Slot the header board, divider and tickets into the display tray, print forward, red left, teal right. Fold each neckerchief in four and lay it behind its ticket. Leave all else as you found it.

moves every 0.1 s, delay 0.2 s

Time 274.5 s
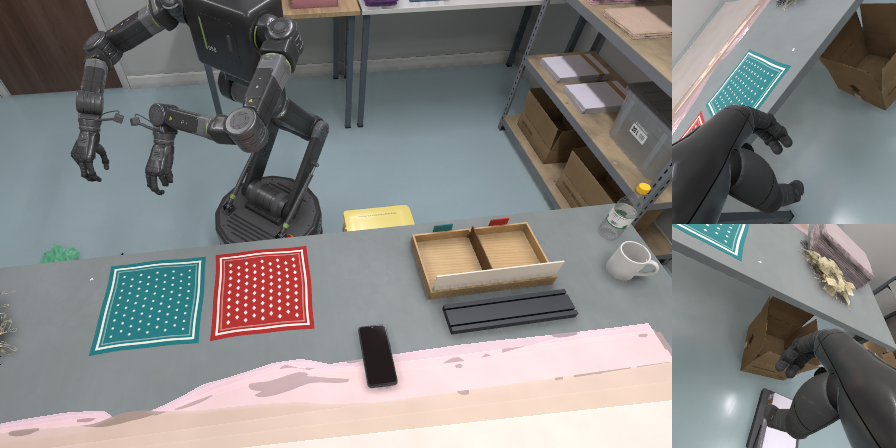C550 R313745500500600499478499402040t515519624i524574625m506575625r490540566l479539559e300693601 L368745488500600500521500598039t515480624i523426625m506426625r490460566l478461560e446685482

B564528551
B563528550
B562528550
B558526547
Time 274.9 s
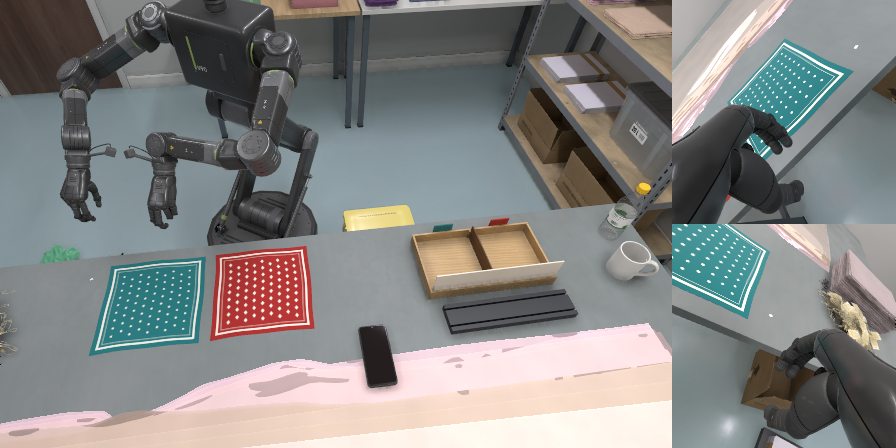C550 R323746457500600500493500400040t515519624i524574625m506575625r490540566l479539559e296693555 L380746453500600500507500600039t515480624i523426625m506426625r490460566l478461560e458685459

B555524545
B549522540
B543519535
B535515528
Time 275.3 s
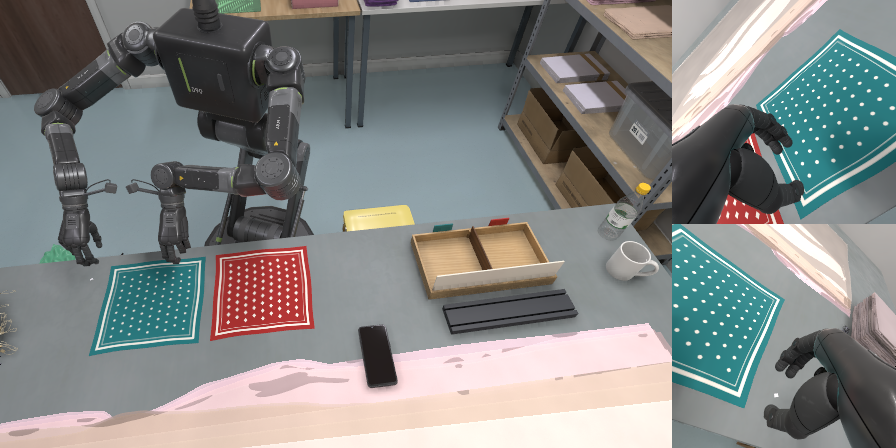C550 R338746421500600500506500400040t515519624i524574625m506575625r490540566l479539559e298693515 L395746424500600501494499600039t515480624i523426625m506426625r490460566l478461560e472685440

B527511521
B518507514
B509503507
hold
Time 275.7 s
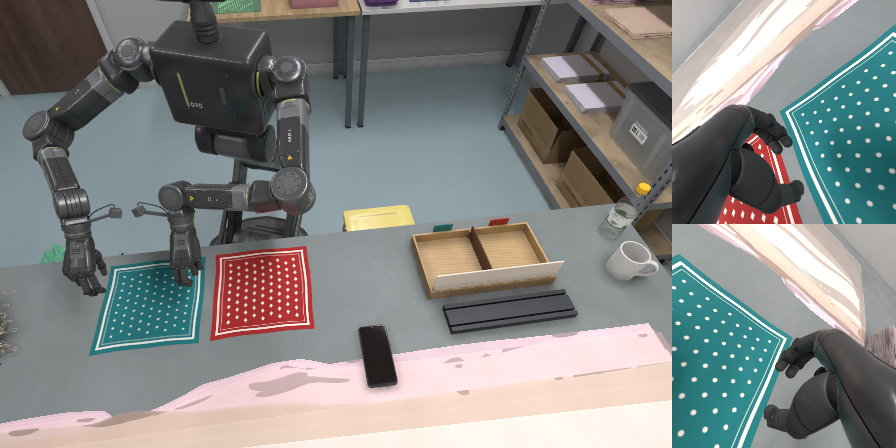C550 R347746404500600500512500401040t515519624i524574625m506575625r490540566l479539559e301693497 L404746411500600501488499599039t515480624i523426625m506426625r490460566l478461560e479685432

hold
hold
hold
hold
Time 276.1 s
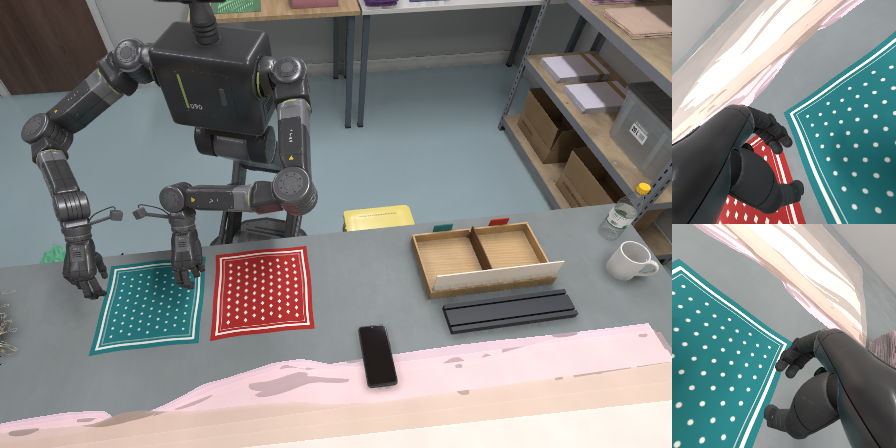C550 R348745403500600499512499401040t515519624i524574625m506575625r490540566l479539559e302693494 L404745410500600500487500599039t515480624i523426625m506426625r490460566l478461560e480685430

hold
hold
hold
hold
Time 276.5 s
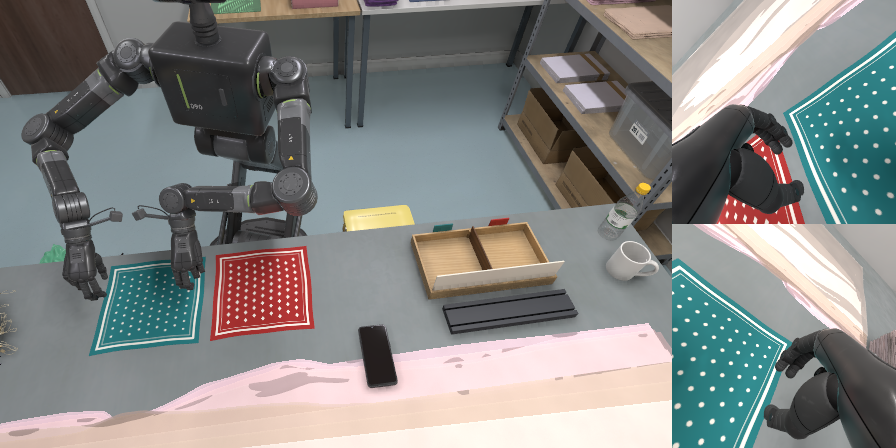C550 R348746403500600500512500401040t515519624i524574625m506575625r490540566l479539559e302693493 L404746410500600500487500599039t515480624i523426625m506426625r490460566l478461560e480685430

hold
R499512498 L499512498
R498525496 L498526495500501500500
R497534495500501500500 L497534494
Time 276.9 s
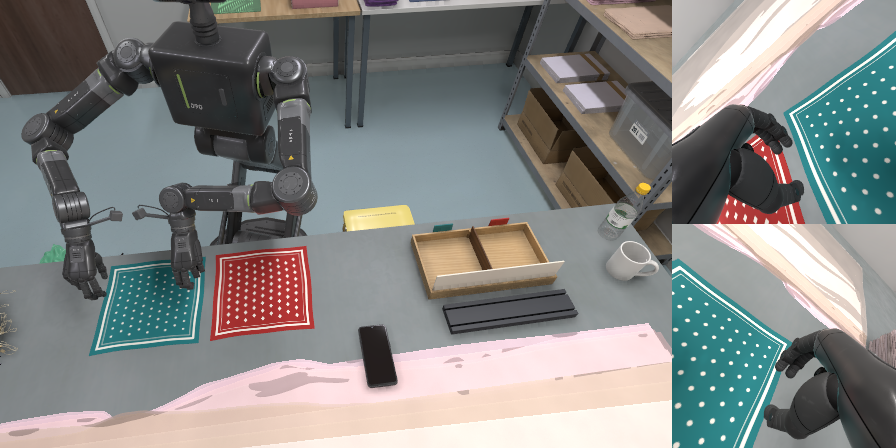C550 R348746403500600499512499401040t515519624i524574625m506575625r490540566l479539559e302693493 L404746410500600500487500599039t515480624i523426625m506426625r490460566l478461560e480685430

R497532495 L497531493
R497528496500501501500 L498528495e493511504
R499523498 L499524497499501500500
R500518500 L500517498
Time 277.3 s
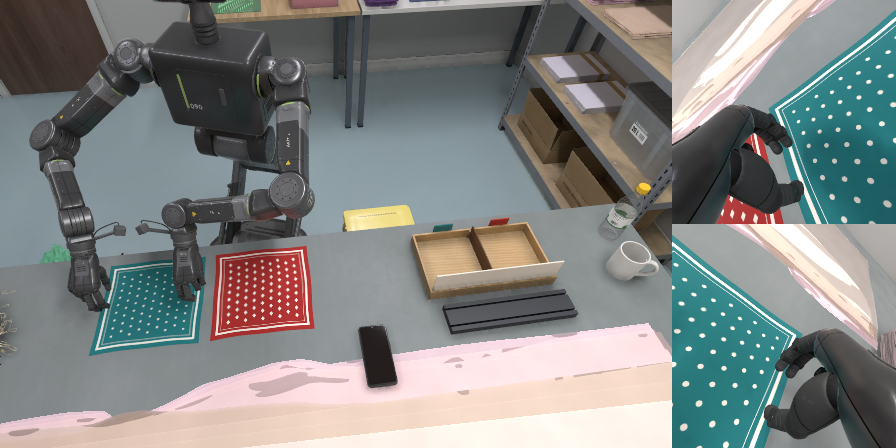C550 R346759400500600500511500401040t515519624i524574625m506575625r490540566l479539559e305698493 L403759407500600501488499599040t515480624i523426625m506426625r490460566l478461560e478691432

R501514501 L501513500
R501507501 L501507501
R501503501
hold
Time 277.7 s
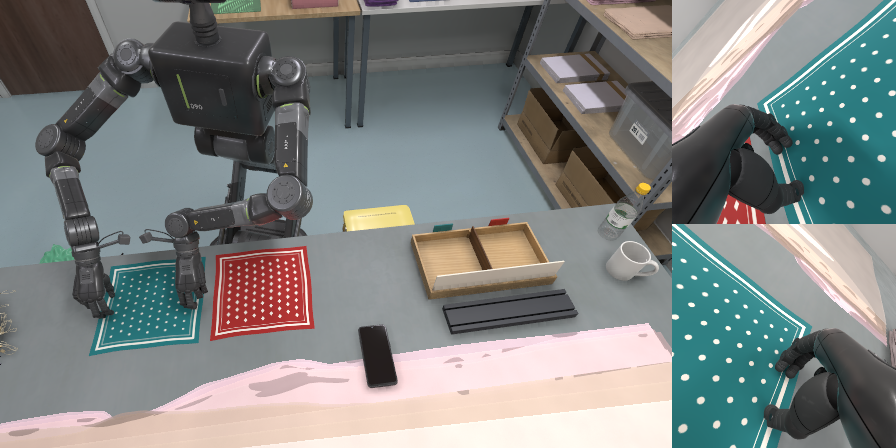C550 R346766400500600499511499401040t515519624i523574625m506574625r490540566l479539559e307701493 L402766406500600500489500599039t515480624i523426625m506426625r490460566l478461560e476694434

R500503501t500502500i500498500m500498500 Lt501497500i500502500m500502500
Rt500504500i500495500m500495500 Lt501494500i500504500m500504500
Lm500504500
Rt500504500i500495500m500496500 Li500504500m500504500
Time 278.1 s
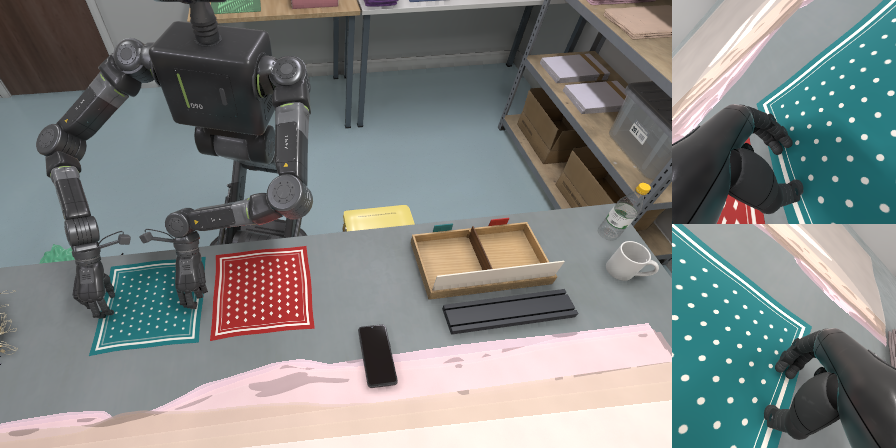C550 R346766400500600499511499401039t515519624i523573625m506573625r490540566l479539559e307701492 L402766406500600500489500599037t514479624i523426625m506427625r490460566l478461560e476694434

Ri500495500m500496500 Lt500495500i500504500m500504500
Rt500503500m500496500 Lm500504500
Rt500504500i500495500m500496500 Lt500495500i500504500m500504500
Ri500495500m500496500 Lt500495500i500504500m500504500
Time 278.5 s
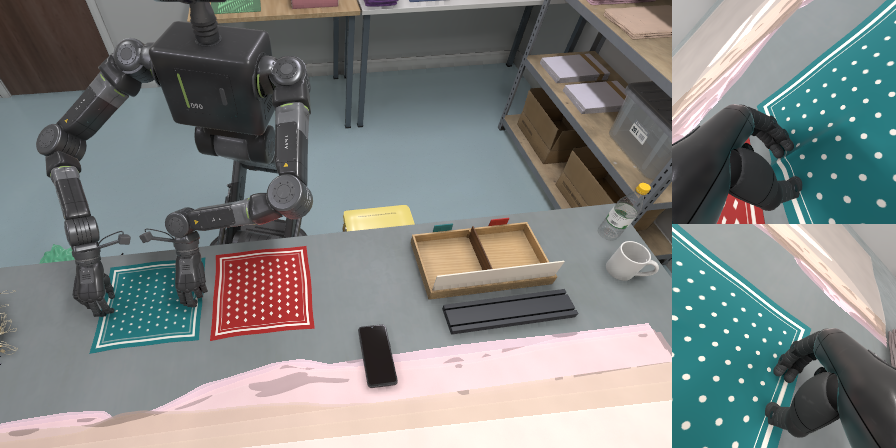C550 R346766400500600499511499401029t515522624i523566625m506566625r490540566l479539559e307701492 L402766406500600500489500599027t515475625i523432625m506433625r490460566l478461560e476694434

Rt500504500i500495500m500496500 Lt501494499i500504500m500504500
Rt500504500i500495500m500496500 Li500504500m500504500
Rt500504500i500495500m500496500 Lt501495500i500504500m500504500
Rt500505500i500495500m500496500 Li500504500m500504500
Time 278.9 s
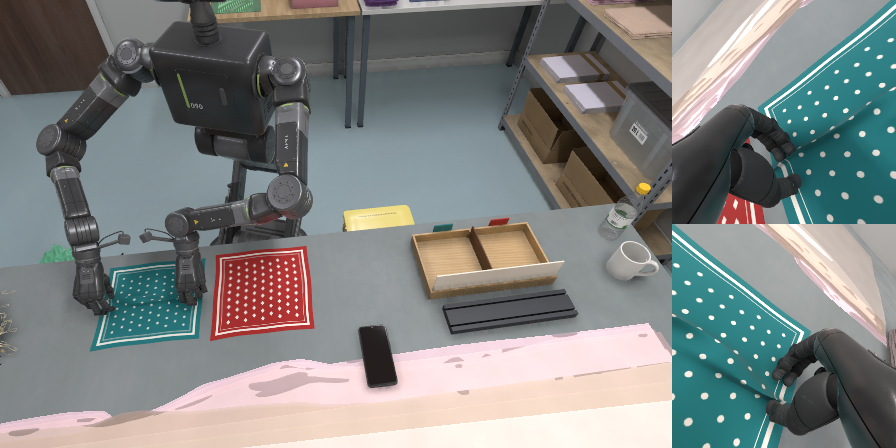C550 R346765400500600499511499401020t515525624i523560625m506561625r490540566l479539559e307701492 L402766406500600500489500599018t515471624i523437625m506438625r490460566l478461560e476694434

Rt500505500i500495500m500496500 Lt500497500i500504500m500504500
Rt500505500i500495500m500496500 Lt500495500i500504500m500505500
Rt500505500i500495500m500496500 Li500504500m500505500
Rt500505500i500495500m500495500 Lt500495500i500504500m500505500
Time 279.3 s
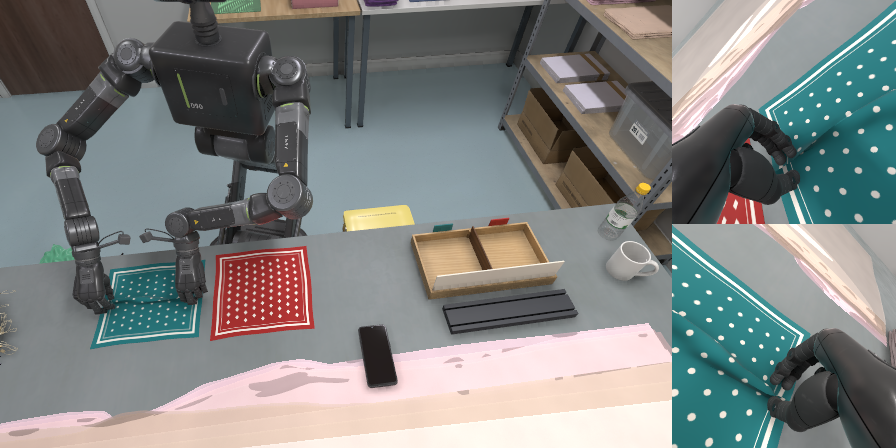C550 R346765400500600499511499401010t515530624i524554625m506556625r490540566l479539559e307701492 L402766406500600500489500599010t515468624i523442625m506443625r490460566l478461560e476694434

Rt500506500i500495499m500495500 Lt500494500i500504500m500505500
Rt500506500m500495500 Lt500494500i500505500m500505500
Rt501507500i500497499m500495500 Lt500493500i500505500m500505500
Rt501508499 Lt500492499i500505499
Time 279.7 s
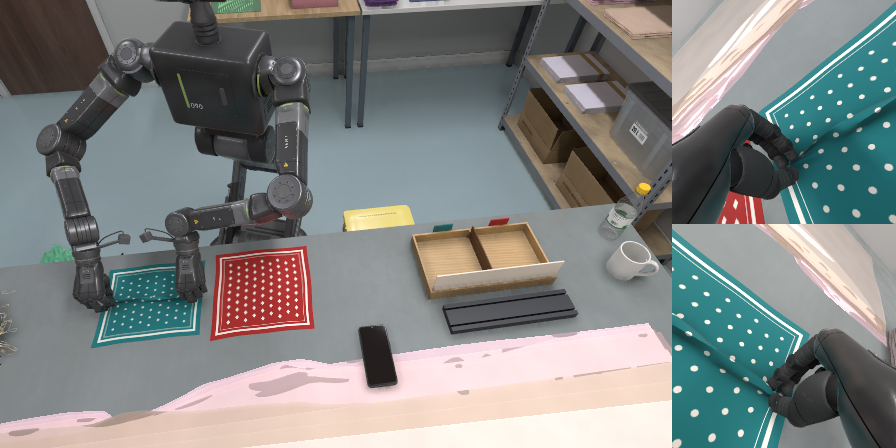C550 R346765400500600500511500401002t514533625i524549625m506551625r490540566l479539559e307701492 L402766406500600500489500599001t515464625i523446625m506449625r490460566l478461560e476694434

Rt501509499 Lt500494498m500502499
Rt501508498m500498499 L502504500t501488496i499504498m499505497l501500499
Rt501514496i498495498m500495497r500500498l500500498 Lt501483494i498507498m499508496r500500497l501500497
Rt502519493i497493497m499492495r500500497l501500497 Lt502480493i497508497m499509495
Rt502520493i497492497r500500497 Lr500500497l501500497
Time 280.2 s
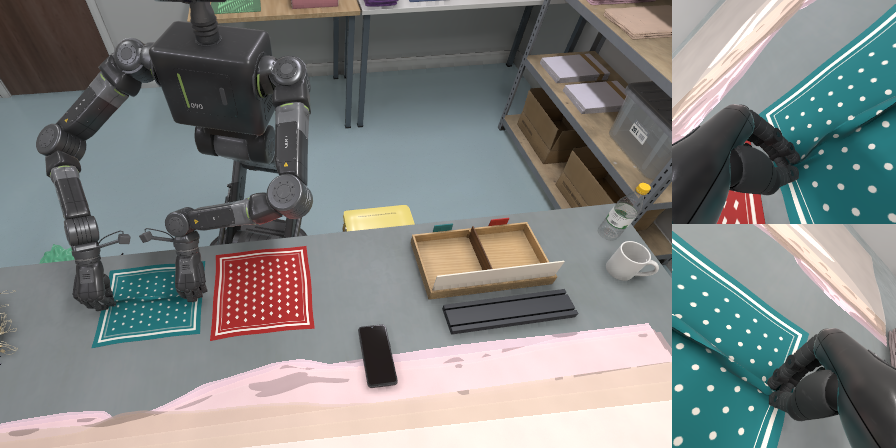C550 R346765400500600500511500401000t515535626i525549625m506548626r490540566l479539559e307701492 L402765406500600500489500599000t515463625i524449625m506450626r490460566l479461559e476694434

Rr500500497l501501497 Lr500500497l500500498
Rr500500497 Ll500500498
Rm500492496r500500497l500500498 Lr500500497l500500498
Rr500500497l500500498 Ll500499498
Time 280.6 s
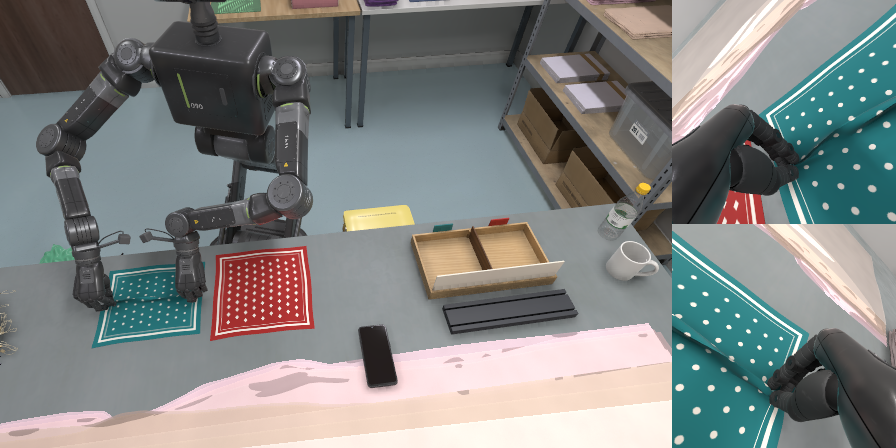C550 R346765400500600500511500401000t514536625i524548625m505548625r490540562l479539556e307701492 L402765406500600499489500599000t515462625i523449626m507450626r490460562l479461556e476694434

Rl500500498 Lr500499497l500499498
Rr500501498l500501498 Ll500499498
Ll500499498
Rr499501498l500501499 Lr499499499
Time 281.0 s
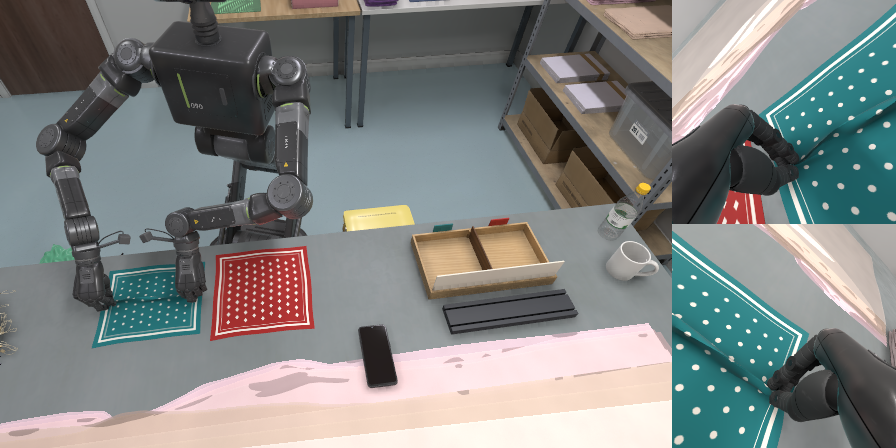C550 R346765400500600500511500401000t515536625i525548625m507548626r491540558l479540553e307701492 L402765406500600499489501599000t515462625i523449626m507450626r490459558l479460553e476694434

Rr499501499l500501499 Ll500499499
Lr500499499
Rr500502499 Lr500499499
Lr500499499
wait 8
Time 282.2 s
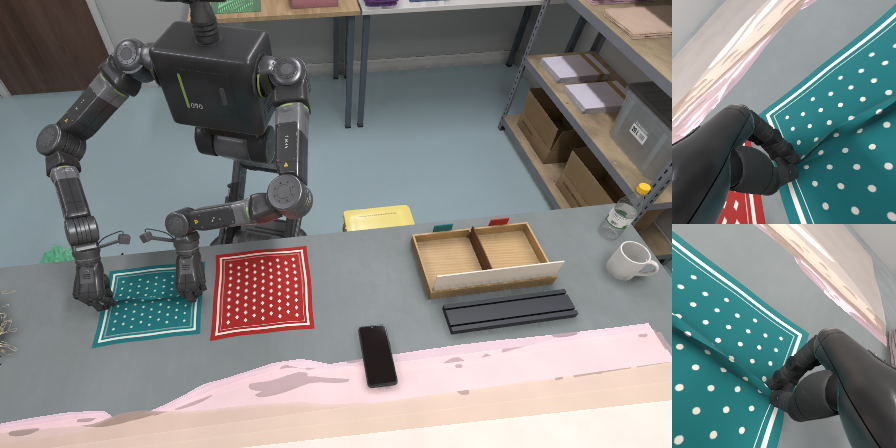C550 R346765400500600500511500401000t515536625i525548625m507548626r490543556l478542551e307701492 L402765406500600499489501599000t515462625i523449626m507450626r490457556l478458551e476694434

hold
hold
hold
hold
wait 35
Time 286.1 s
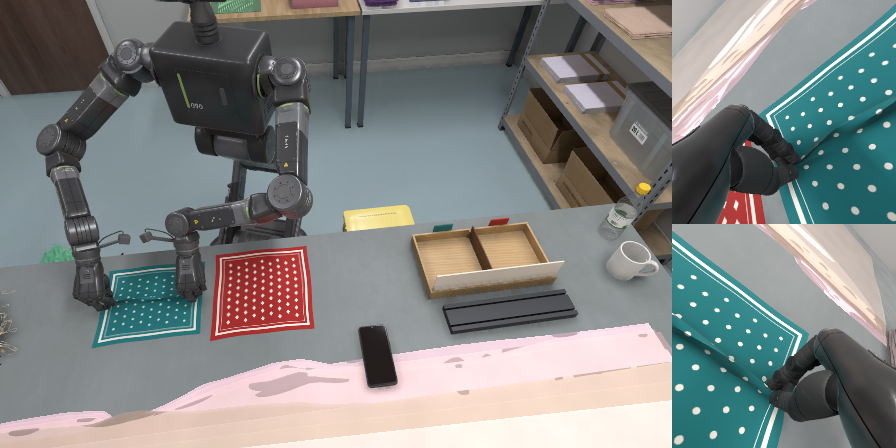C550 R346765400500600500511500401000t515536625i525548625m507548626r490543556l478542551e307701492 L402765406500600499489501599000t515462625i523449626m507450626r490457556l478458551e476694434

hold
hold
hold
hold
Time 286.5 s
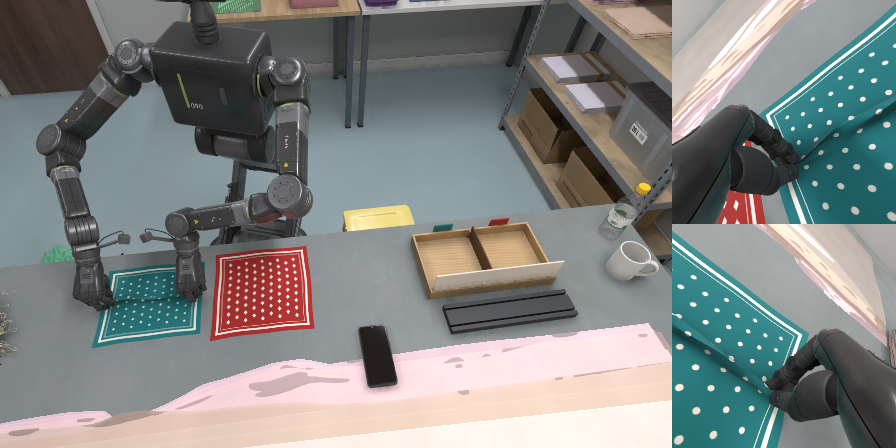C550 R346765400500600500511500401000t515536625i525548625m507548626r490543556l478542551e307701492 L402765406500600499489501599000t515462625i523449626m507450626r490457556l478458551e476694434

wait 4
R501495499 L501495499
R501485497 L500484496
R503471489 L500471489
R504462483e501483484 L502463483e504478491
R506460477 L504461477e505475491
R505462473 L505462472e504476492
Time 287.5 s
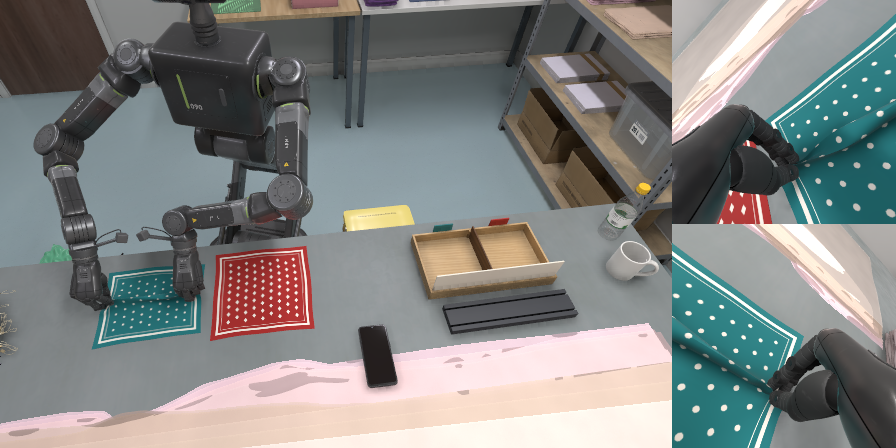C550 R346760398500600500511500401000t515536625i524547625m507549626r490543556l478542551e307700491 L402760404500600500489500599000t515462625i523450625m507450626r490457556l478458551e476692433

R505463470 L504464470e503479494
R504464470 L504464470e502479494
R504464470 L504464470e501480495
R505465471 L505465471e499480495
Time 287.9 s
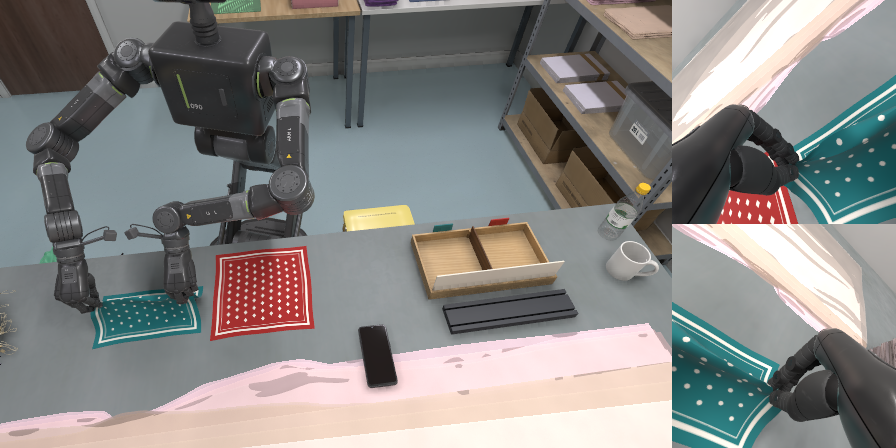C550 R348743385500600500511500401000t515536625i524547625m507549626r490543556l478542551e311691479 L403743392500600500489500599000t515462625i523450625m507450626r490457556l478458551e478680429

R505470471 L504471472
R505482475 L504483475
R503505487498500500500 L502505486498500500500
R501526500495500500500 L501525500495500500500
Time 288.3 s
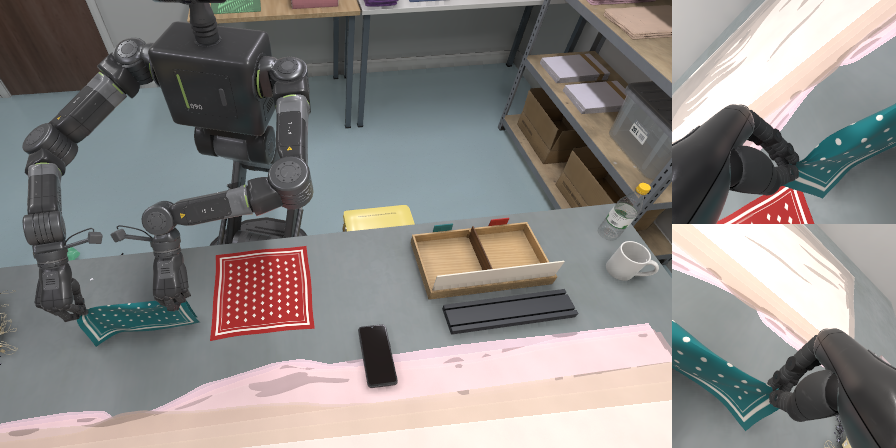C550 R349731373500600500511500401000t515536625i524547625m507549626r490543556l478542551e319685470 L405731380500600500489500599000t515462625i523450625m507450626r490457556l478458551e478674427

R497539516493500499500 L498538517493500499500
R496536526491500499500 L497536526491500499500
R496533534491500499500 L496534534491500499500e497521506
R497531537492500499500 L496531537492500499500e496520506
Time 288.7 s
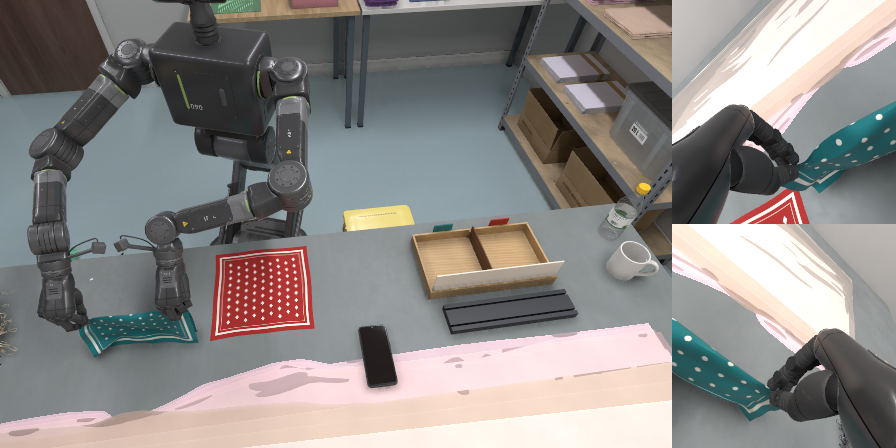C550 R349741374501600494511494401000t515536625i524547625m507549626r490543556l478542551e316693476 L405741380501600494489506599000t515462625i523450625m507450626r490457556l478458551e478681429

R496528538493500499500 L496528538493500500500e493520507
R496527540494500499500 L497528539494500500500e492522508
R495523541494500499500 L497524541494500499500e491521508
R495521541494500499500i497494498 L497521542494500499500e489521509
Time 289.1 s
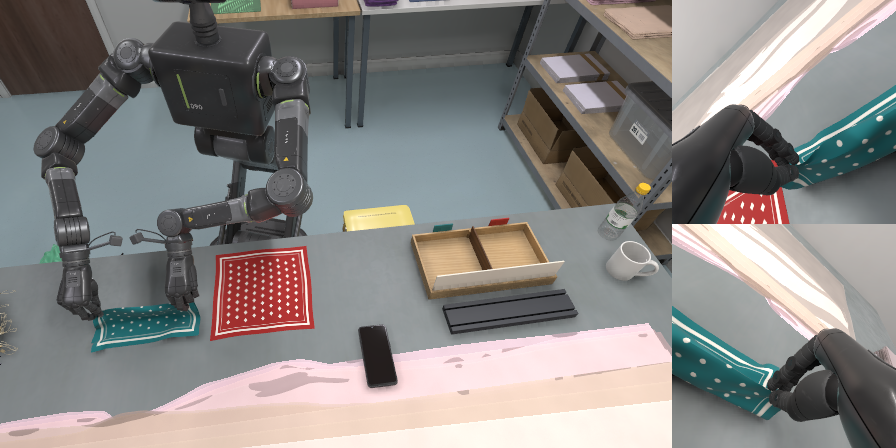C550 R348752386501599484511484402000t515536625i524547625m507549626r490543556l478542551e309700488 L403752393502599484489516598000t515462625i523450625m507450626r490457556l478458551e476687431

R495515535495500499500t501512496i498499500m499498498r500499502l500499501 L497515535495500499500t501487495i500502498m498503497r500501502l500501501e490517508
R497510526497500499500t501501498i500510501m499509499r500499504l500499503 L498510525497500500500t500500498i501491501m499493499r500502506l501501503e492512506
R499506514499500500500t500493499i502517501m500516500r500497507l501498507 L500506514t500509499i501485501m499486499l501502507
Rt500490500i500516500m500515500r500498507 Lt499512500i500487500m500486500l500501504
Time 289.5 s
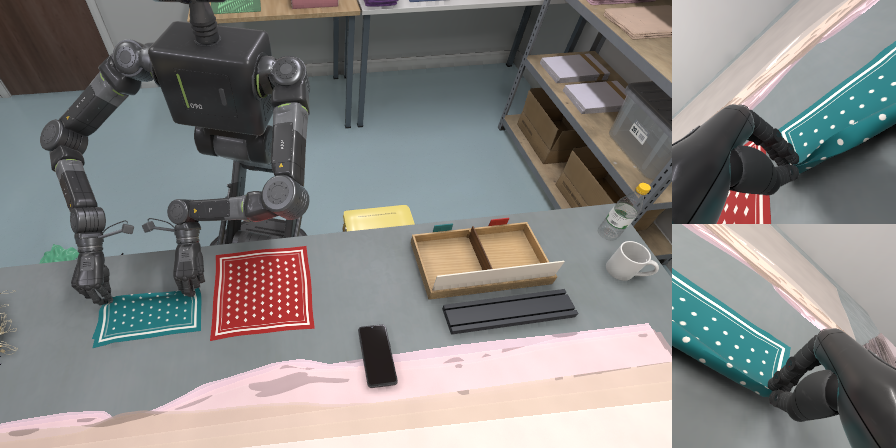C550 R346761402503597475511475404000t515536625i524547625m507549626r490543557l478541551e304705504 L402761408503597475490525596000t515462625i523449625m507449626r490458556l478458551e473695434

Lr500500502
Ri499504500m500503500l500500502 Lt500504500i500498499m500497500r500500502l500500502
Rt500499500r500500502 L501499501t500501500r500500502
Ri500499500 Lr500500502
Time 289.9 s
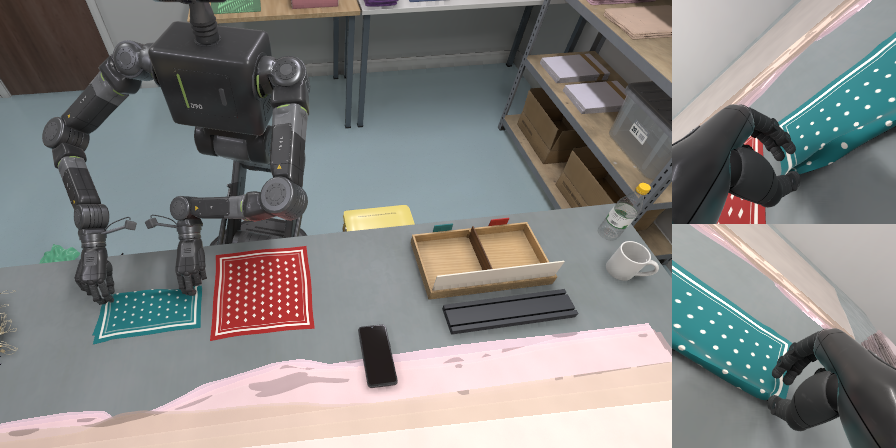C550 R345762405503597474511474404022t515529624i524566626m506566625r490540565l479539558e303706507 L402762411502597475490525596022t515472624i524434625m506434625r490459562l478460556e472697435

Lr500500502l500500501
Lr500500502
R501491497502500500500 L501495498
R501479489505500501500 L502488494502500500500l501501501
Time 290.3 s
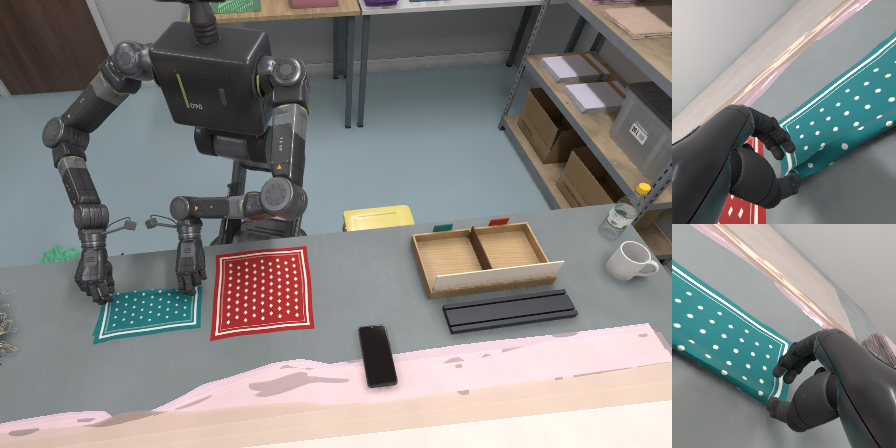C550 R345762405503597475511474404022t515528624i524565626m507566625r490540566l479539559e303706507 L402762411503597475490525596023t515472624i524435625m506434625r490460565l478460559e472697435

R496468483508500501500t500495500i500506500m500505500 L502480489505502500500t500506500i500493500m500494500
R488466481509500501500t500491500i500509500m500509500 L500476485507506500500t500509500i500491500m500491500
R476465482509500501500 L494478485507514500500t500507500
R468465484509500502500 L488485488505523499500e512477491
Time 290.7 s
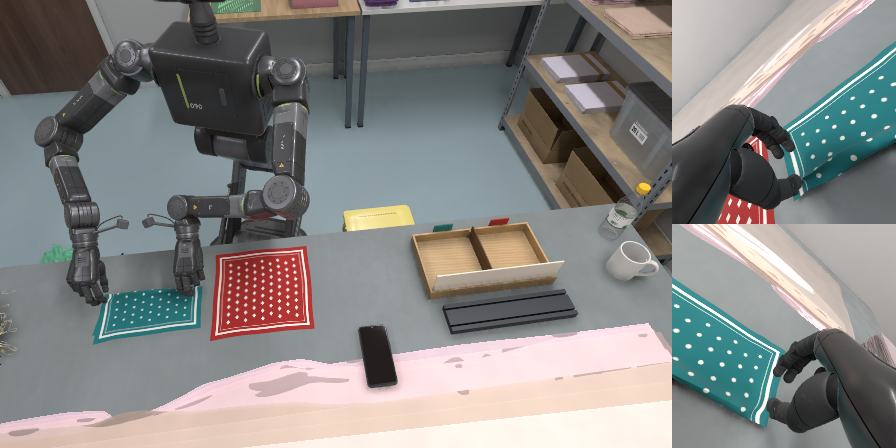C550 R344754400502598482511482402028t515525624i524568626m507569625r490540566l479539559e302702502 L402757408502598479491521597030t515475624i524431625m506431625r490460566l479461560e473694434

R464465485510500502500 L484491491504529498500e511478492
R464466485509500501500 L482494492503532497500e510480494
R472473488507500500500 L482495492503533498500e508481495
R486485494 L482495491503533498500
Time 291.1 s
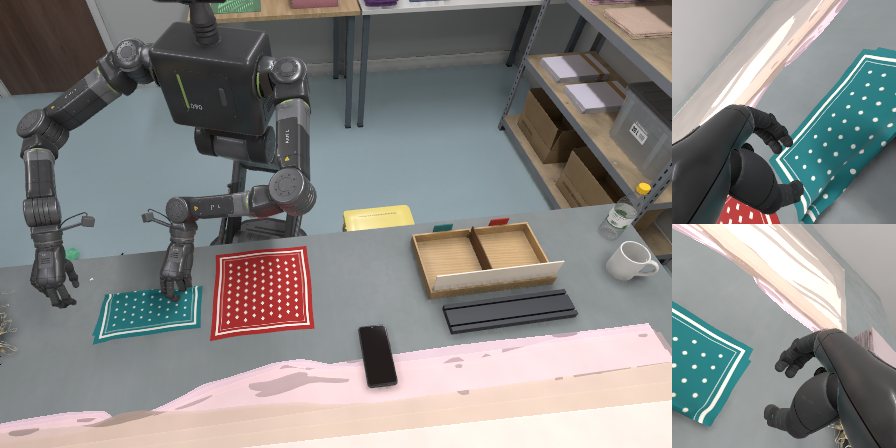C550 R331741394500600495511495401040t515519624i524574626m507575625r490540566l479539559e299690495 L396752404499599486523514596040t515480624i524426625m506425625r490460566l479461560e478686430

L482495491503533498500
L481495492504533498500
L482496493504532498500e486473494
L483496493503530499500
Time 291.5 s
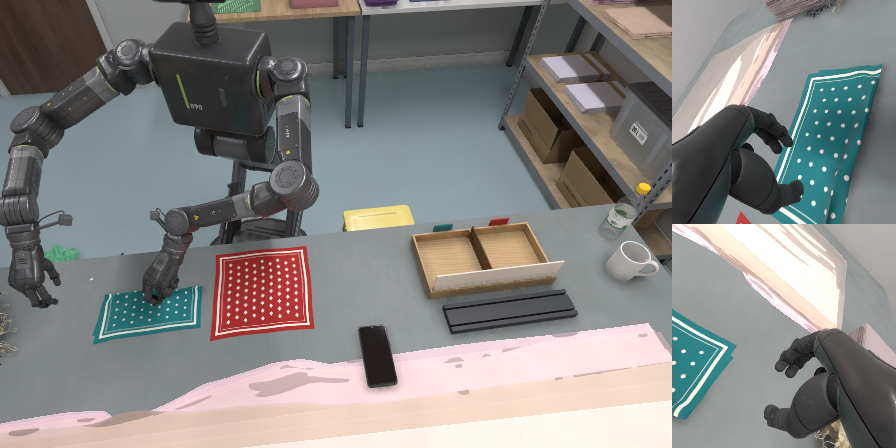C550 R325736392500600500511500401040t515519624i524574626m507575625r490540566l479539559e299686491 L387751400498600492569507572040t515480624i524426625m506425625r490460566l479461560e479676428

L485496493502527499500
L486496493502524499500
L487495494502521499500e484499501
R501498501 L488495495502520499500e490521503
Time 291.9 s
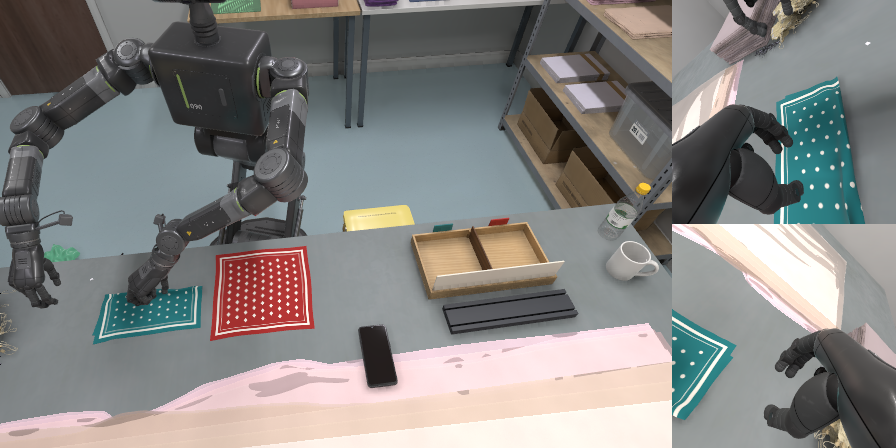C550 R325736392500600500511500401040t515519624i524574626m507575625r490540566l479539559e299686491 L381750397499600497591502541040t515480624i524426625m506425625r490460566l479461560e471666426

L490497497502519499500e492529504
L491498497501518499500
L494498498501513499500
hold
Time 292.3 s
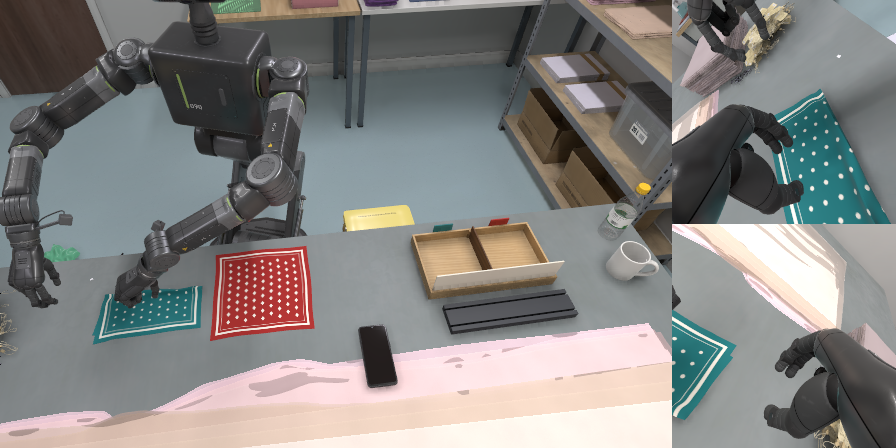C550 R325736392500600500511500401040t515519624i524574626m507575625r490540566l479539559e299686491 L376749395500600500598500519040t515480624i524426625m506425625r490460566l479461560e468672427

hold
hold
hold
L502511500
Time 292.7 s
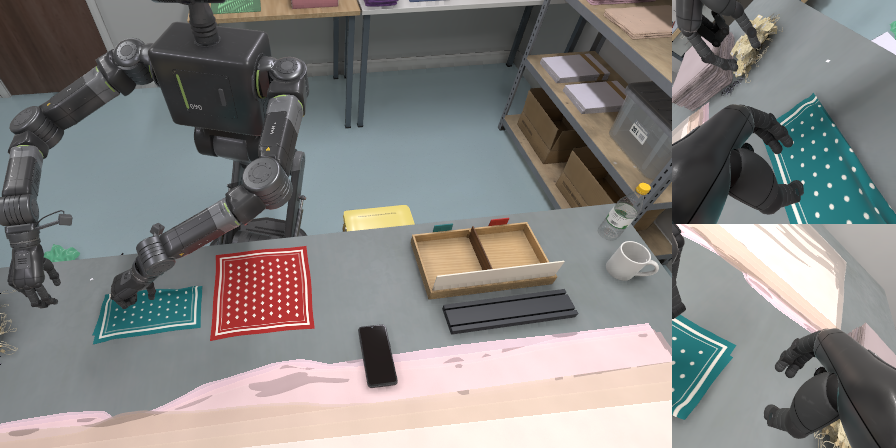C550 R325736392500600500511500401040t515519624i524574626m507575625r490540566l479539559e299686491 L375748395500600500599500511040t515480624i524426625m506425625r490460566l479461560e465676428

L501523500
L501529501500499500500
L501526501
L502522501
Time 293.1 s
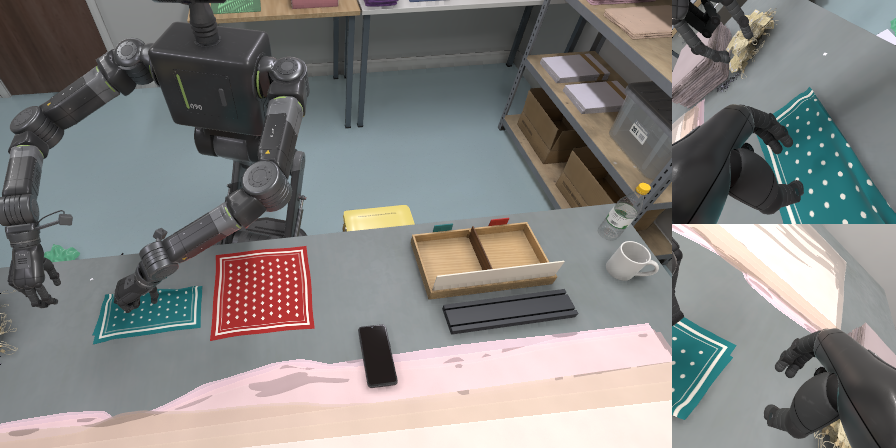C550 R325736392500600500511500401040t515519624i524574626m507575625r490540566l479539559e299686491 L375755394500600501599499511040t515480624i524426625m506425625r490460566l479461560e464679429

L501519501
L501514500
L501512501
L501506501
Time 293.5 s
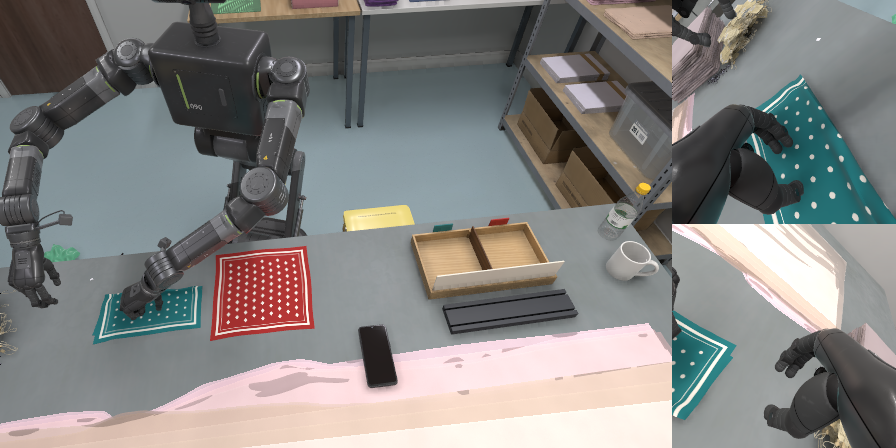C550 R325736392500600500511500401040t515519624i524574626m507575625r490540566l479539559e299686491 L375764395500600501599499512040t515480624i524426625m506425625r490460566l479461560e462686431

hold
R501499500 Lm500500501
Lt501497500i500501501m500502501
L502502501500500500500t501495500i500504500m500504500
L502502501i500504500m500505500
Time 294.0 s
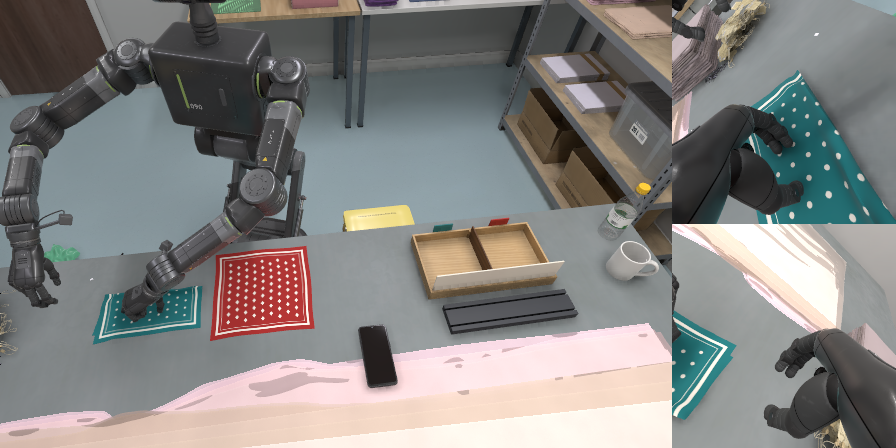C550 R325736392500600500511500401040t515519624i524574626m507575625r490540566l479539559e300686491 L375766394500600500599500512040t514481624i524426625m506426625r490460566l479461560e460688432

Lt500496500i500505500m500505500
Lt500496500m500504500
Lt500496500i500504500m500504500
Lt500496500i500504500m500504500
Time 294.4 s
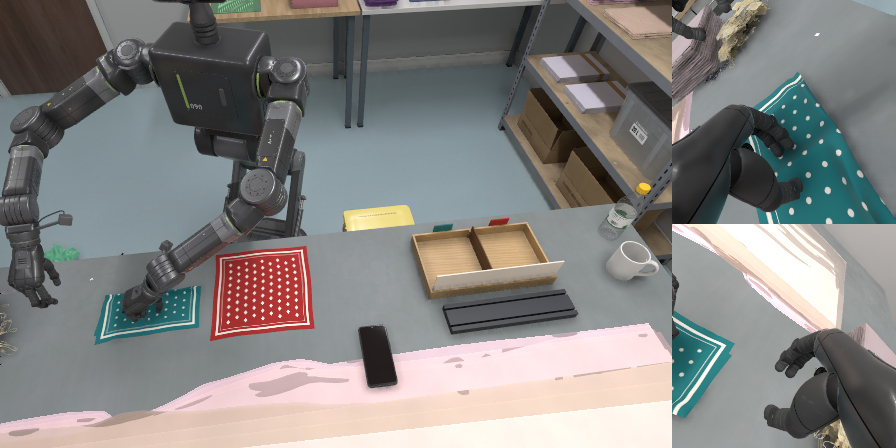C550 R325736392500600500511500401040t515519624i524574626m507575625r490540566l479539559e300686491 L375766394500600500599500512030t515476624i524431625m506431625r490460566l479461560e460688432

Lt500496500i500504500m500504500
Lt500496500i500504500m500504500
Lt500495500i500504500m500504500
Lt500495500i500504500m500504500
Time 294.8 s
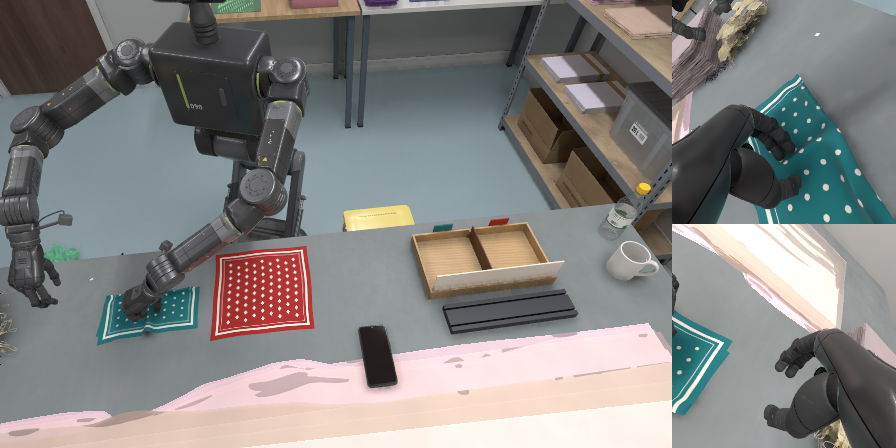C550 R325736392500600500511500401040t515519624i524574626m507575625r490540566l479539559e300686491 L375766394500600500599500512023t515473624i524435625m506436625r490460566l479461560e460688432

Lt500495500i500504500m500505500
Lt500495500i500504500m500505500
Lt500495500i500504500m500505500
Lt500494500i500504500m500505500
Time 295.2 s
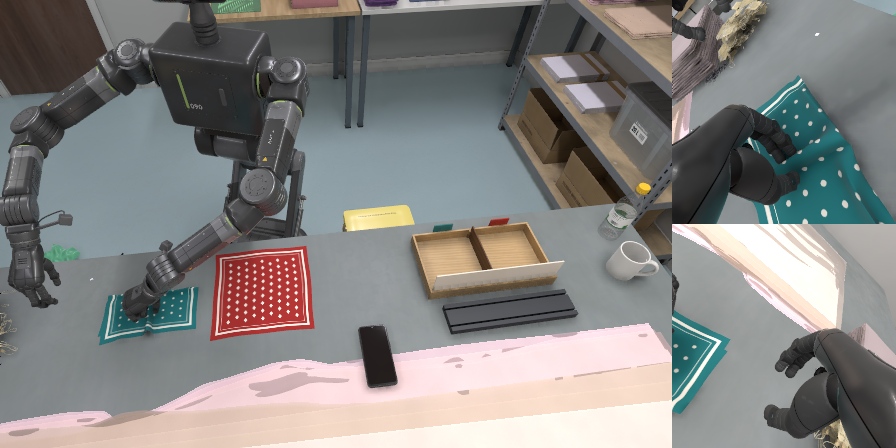C550 R325736392500600500511500401040t515519624i524574626m507575625r490540566l479539559e300686491 L375766394500600500599500512012t515468625i524441625m506441625r490460566l479461560e460688432

Lt501493499i500504500m500505500
Lt501492499i500505500m500505500
Lt501493499i500505500m500505500
Lt500498500i500505500m500506500
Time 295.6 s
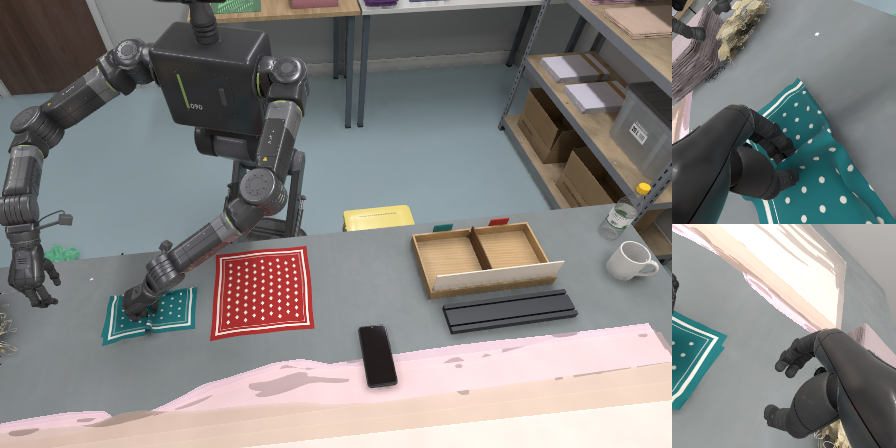C550 R325736392500600500511500401040t515519624i524574626m507575625r490540566l479539559e300686491 L375765394500600500599500512004t514465625i524445625m506446625r490460566l479461560e460688432

Li499506499m500501499
Lt501489497i498503499m500503498
Lt502483495i498505498m499506497r500500497l500500498
Lt502478493i498507497m499509496l501500497
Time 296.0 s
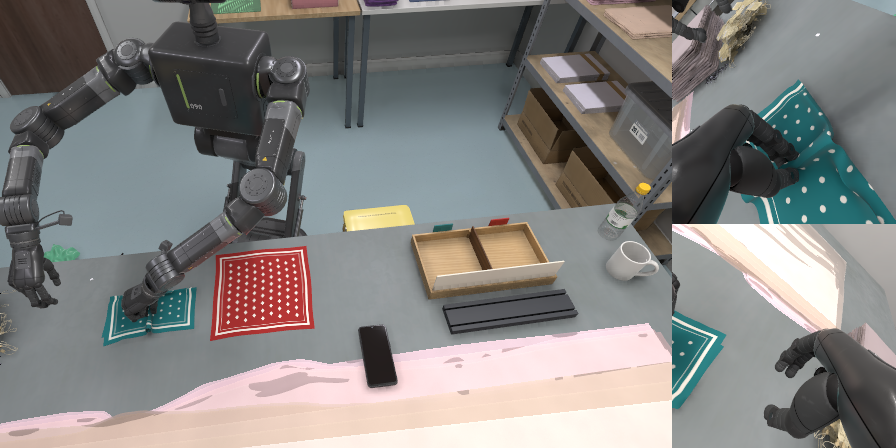C550 R325736392500600500511500401040t515519624i524574626m507575625r490540566l479539559e300686491 L375765394500600500599500512001t514465626i524450626m507449626r490460566l479461560e460688432

Lr500500497
Lr500500497l501499497
Lr500500497
Lr500500497l500500498
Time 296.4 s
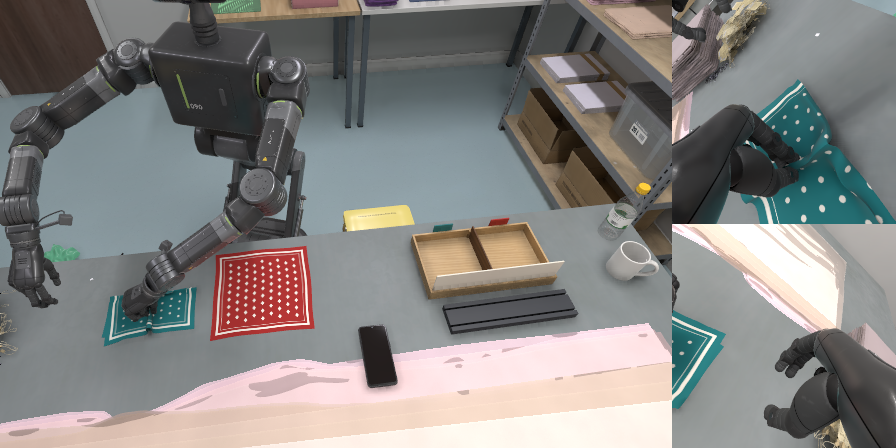C550 R325736392500600500511500401040t515519624i524574626m507575625r490540566l479539559e300686491 L375765394500600500599500512000t514465626i524451625m507450626r490460563l479461557e460688432

Lr500500497l500500498
L502499502l500500498
L502492502r500499497l500499498e502492497
L502480501500499500500e506484494
